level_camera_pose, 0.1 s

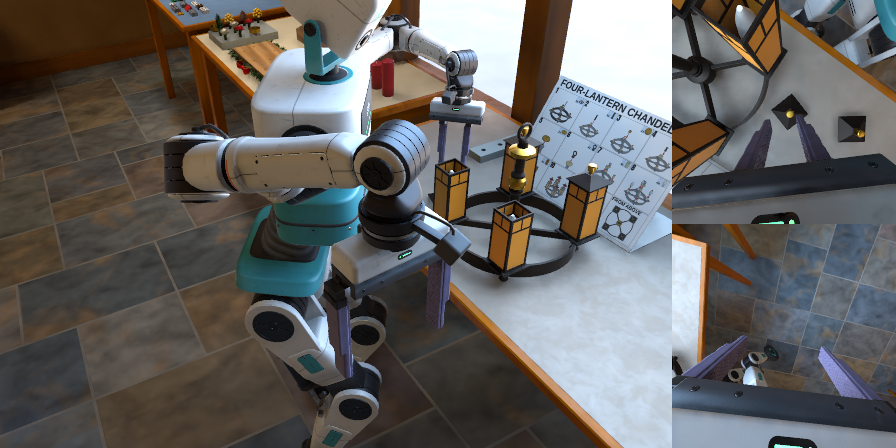R 40 557 519, 0 100 0, -85 0 -53, 128. L 260 807 1357, -6 99 -16, -94 0 34, 44. Base. Camera 1701, -3 59 81, 100 5 0
R510639380500600500415500447128 L565702589494599484406500534044 B500500500

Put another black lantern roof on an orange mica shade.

L562709589491598482410500543044
